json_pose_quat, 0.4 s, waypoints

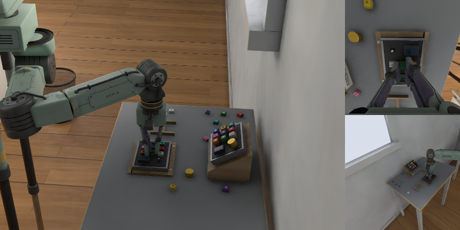R 596 -216 848, 1 1 -100, -99 11 -1, 15. Base. Camera 603 -1417 1694, 4 85 -52, 100 -3 2
{"arm": {"position": [0.596, -0.216, 0.848], "rotation": [0.005, -0.668, 0.744, 0.000], "gripper": 0.015}, "base": [0.000, 0.000, 0.000]}

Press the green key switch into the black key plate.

{"arm": {"position": [0.596, -0.216, 0.847], "rotation": [0.005, -0.671, 0.742, 0.000], "gripper": 0.030}}
